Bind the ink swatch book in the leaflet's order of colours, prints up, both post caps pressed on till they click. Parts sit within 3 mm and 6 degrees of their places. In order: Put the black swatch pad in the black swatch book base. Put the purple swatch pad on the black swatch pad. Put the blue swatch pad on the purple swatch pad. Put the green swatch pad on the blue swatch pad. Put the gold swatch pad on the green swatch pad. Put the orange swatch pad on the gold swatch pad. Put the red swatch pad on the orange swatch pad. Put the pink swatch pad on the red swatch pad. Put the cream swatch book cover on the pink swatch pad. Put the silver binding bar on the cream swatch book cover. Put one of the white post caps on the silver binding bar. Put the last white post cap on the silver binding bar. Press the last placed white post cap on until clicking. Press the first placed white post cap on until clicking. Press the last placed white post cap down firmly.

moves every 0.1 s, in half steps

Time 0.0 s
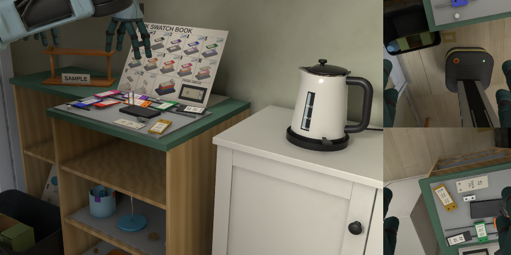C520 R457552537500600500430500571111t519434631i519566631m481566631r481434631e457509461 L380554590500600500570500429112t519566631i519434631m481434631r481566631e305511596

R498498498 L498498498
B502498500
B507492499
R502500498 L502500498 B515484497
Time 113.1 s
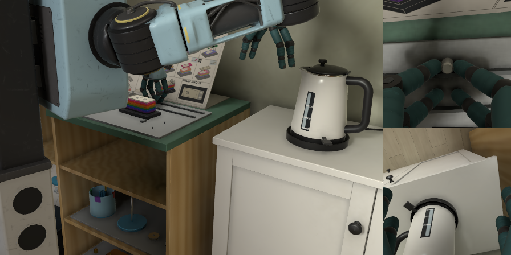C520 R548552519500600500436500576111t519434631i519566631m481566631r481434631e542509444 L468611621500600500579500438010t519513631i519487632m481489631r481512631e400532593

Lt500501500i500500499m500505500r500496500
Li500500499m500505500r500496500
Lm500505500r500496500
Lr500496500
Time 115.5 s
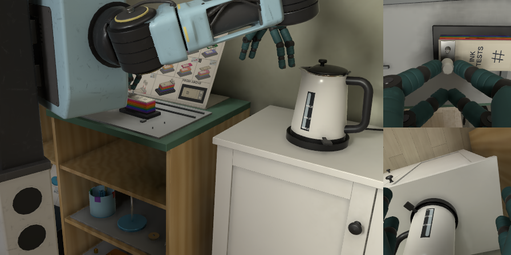C520 R548552519500600500436500576111t519434631i519566631m481566631r481434631e542509444 L447592593500600500579500438009t519513631i519488631m481495631r481507631e371528587

hold
hold
hold
L507500507
L512502514
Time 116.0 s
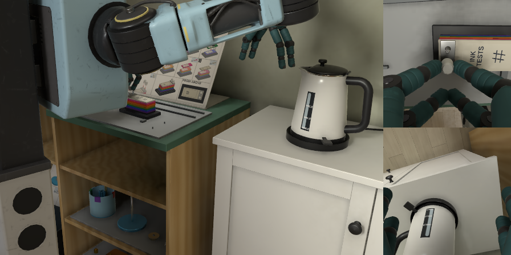C520 R548552519500600500436500576111t519434631i519566631m481566631r481434631e542509444 L447592593500600500579500438009t519513631i519488631m481495631r481507631e371528587

L512504514
L507504507
L502504500
L499504496
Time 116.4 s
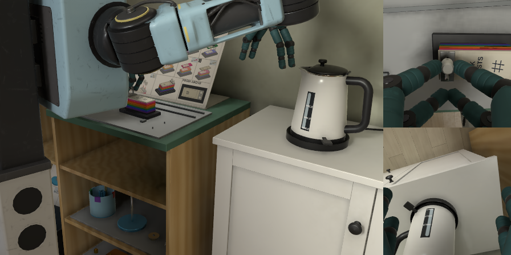C520 R548552519500600500436500576111t519434631i519566631m481566631r481434631e542509444 L449593595500600500579500438009t519513631i519488631m481495631r481507631e373528588

L497504496
L500504498
L500504498
L500502498
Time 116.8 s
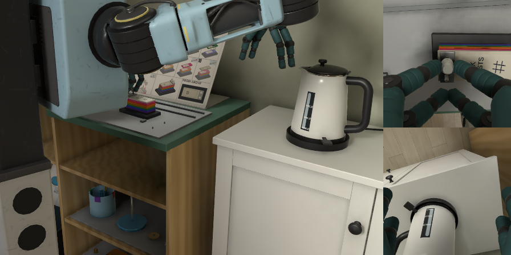C520 R548552519500600500436500576111t519434631i519566631m481566631r481434631e542509444 L449594595500600500579500438009t519513631i519488631m481495631r481507631e374528588

hold
hold
L500502498
L500506498
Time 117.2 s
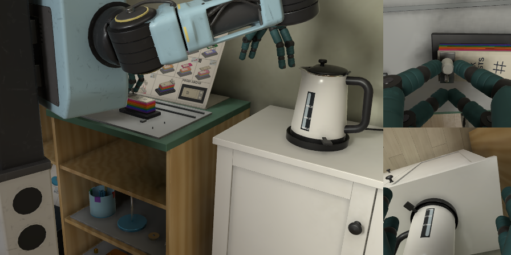C520 R548552519500600500436500576111t519434631i519566631m481566631r481434631e542509444 L449595595500600500579500438009t519513631i519488631m481495631r481507631e373528588

hold
hold
hold
hold
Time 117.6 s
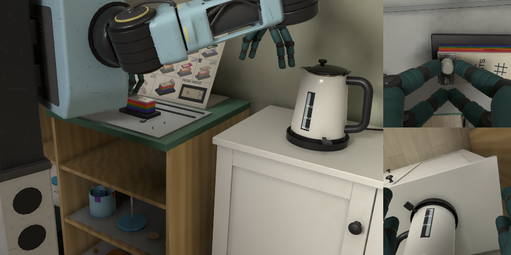C520 R548552519500600500436500576111t519434631i519566631m481566631r481434631e542509444 L449595595500600500579500438009t519513631i519488631m481495631r481507631e374528588

hold
Lt500497499i500505498m500505498r500496498
Lt500499500i500502500m500502500r500499500
Lt500501500i500499500m500499500r500501500
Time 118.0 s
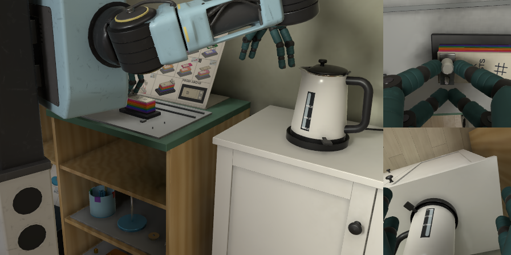C520 R548552519500600500436500576111t519434631i519566631m481566631r481434631e542509444 L449595595500600500579500438010t519513631i519487631m481494631r481508631e374528588

Lt500503500i500497500m500497500r500503500
Lt500505500i500495500m500495500r500505500
Lt500507500i500492500m500488500r500510500
Lt500503500i500496500m500489500
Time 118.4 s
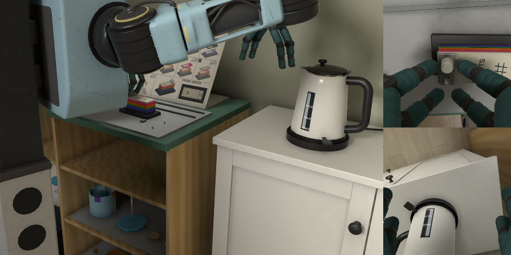C520 R548552519500600500436500576111t519434631i519566631m481566631r481434631e542509444 L449595595500600500579500438020t519518631i519482631m481489631r481513631e374528588

hold
L498496498
L498482498
L498468498
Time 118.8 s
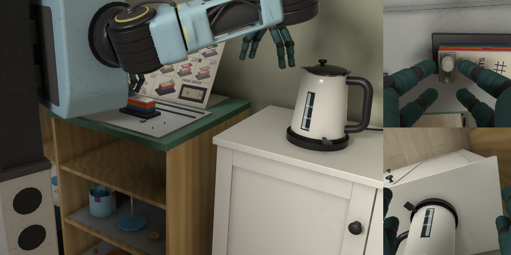C520 R548552519500600500436500576111t519434631i519566631m481566631r481434631e542509444 L449594595500600500579500438022t519519631i519480631m481481631r481519631e373528588

L486466498
L467474497
L435486495
L402494494
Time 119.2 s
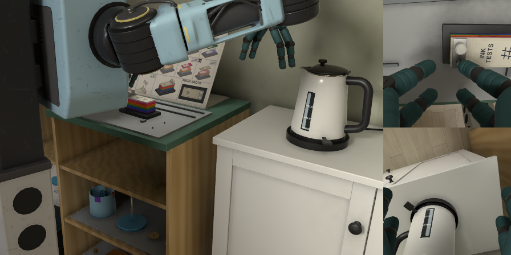C520 R548552519500600500436500576111t519434631i519566631m481566631r481434631e542509444 L442590595500600500579500438022t519519631i519480631m481481631r481519631e368529585

L376496493
L360500494e389540403
L353510492
L355524492
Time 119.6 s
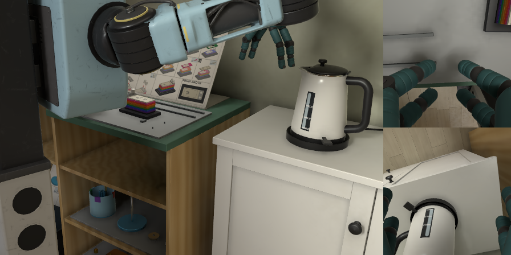C520 R548551519500600500436500576111t519434631i519566631m481566631r481434631e542509444 L418590594501600500579499438022t519519631i519480631m481481631r481519631e348535568

L361548491
L372568494e444514389
L398568494e464510414
L429554496e478500445
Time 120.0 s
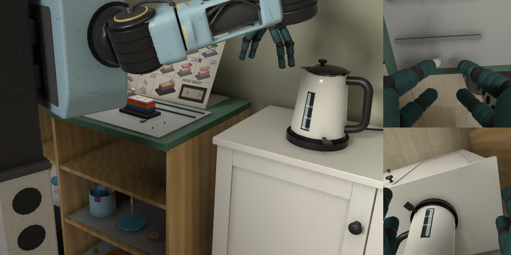C520 R548551519500600500436500576111t519434631i519566631m481566631r481434631e542509444 L397601593501600500579499438022t519519631i519480631m481481631r481519631e337538548

L461530495e490496473
Le497498490
hold
hold
hold
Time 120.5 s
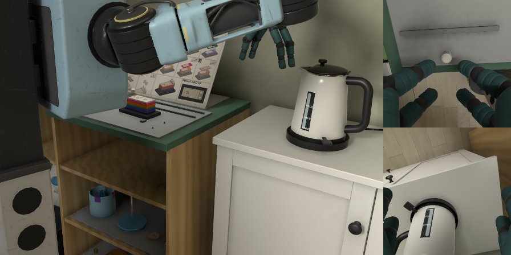C520 R548552519500600500436500576111t519434631i519566631m481566631r481434631e542509444 L394604593500600500579500438022t519519631i519480631m481481631r481519631e336538545

L498510498
L498522498
L497530496
L498530498
